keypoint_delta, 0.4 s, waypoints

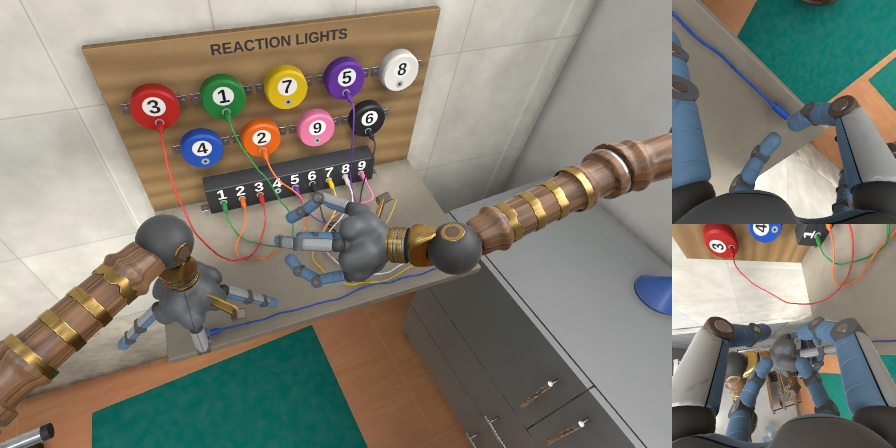R -51 590 457, -90 32 28, 1 68 -73, 55, tips 0 -37 179, 38 0 179, 0 37 179, -37 0 179. L -238 778 375, -1 100 0, 33 1 -94, 19, tips 0 20 163, 144 0 159, 0 -19 163, -145 0 158. Base. Camera 821, 3 77 64, 100 -4 0

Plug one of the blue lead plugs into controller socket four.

R497492499494502489503506481t500500500i500500500m500500500r500500500 L500499500499501504502501495t500500500i503500498m500500499r500500500 B500500500
